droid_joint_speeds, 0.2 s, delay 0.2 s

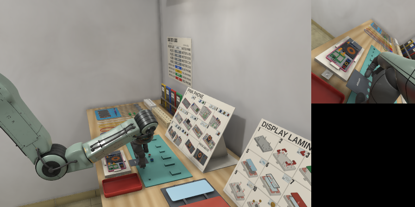R joints -15 18 95 40 -108 -79, 508 240 47, 4 2 -100, -31 95 1, 28, tips 22 24 129, 22 89 131, 8 54 78, -13 51 69. Torso joints 635. Camera 619 -724 603, -3 96 -29, 100 1 -5

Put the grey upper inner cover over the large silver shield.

[-0.19, -0.36, 0.42, -0.05, 0.08, 0.17, 0.89, 0.000, 0.000, 0.000, 0.000, 0.000, 0.000, 0.000, 0.000, 0.000, 0.000, 0.000, 0.000, 0.000]
